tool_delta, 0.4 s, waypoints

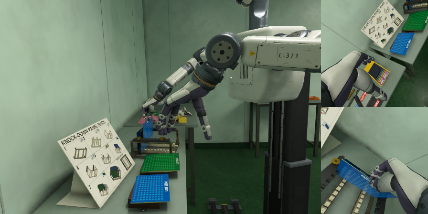R -92 309 1434, -4 100 2, -98 -4 18, 0, tips 15 42 124, 24 54 125, 7 53 125, -10 43 56, -22 42 51. L 58 161 573, 0 100 0, 81 0 -58, 96, tips 15 12 123, 21 -106 124, 4 -106 125, -13 -107 122, -28 -104 102. Base. Camera 1336, -1 16 99, 100 5 0

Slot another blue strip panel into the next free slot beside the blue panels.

R501498547500500500500t502520491i497491496m498490495r500500500l501499501 L500499500
